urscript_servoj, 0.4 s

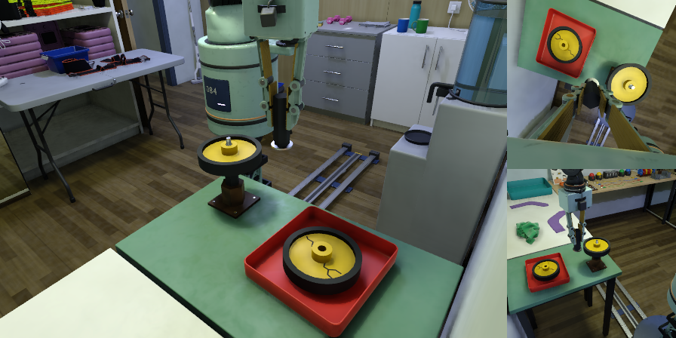R joints -51 32 123 0 24 -140, 422 485 266, 0 1 -100, 18 -98 -1, 30. Torso joints 256. Camera 979 869 553, -65 -55 -53, -62 78 -5
servoj([-0.8891, 0.5568, 2.1531, 0.0085, 0.4199, -2.4450])
rq_move(212)
set_torso([0.256])

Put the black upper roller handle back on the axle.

servoj([-0.7688, 0.4905, 2.2384, -0.0039, 0.4113, -2.7030])
rq_move(255)
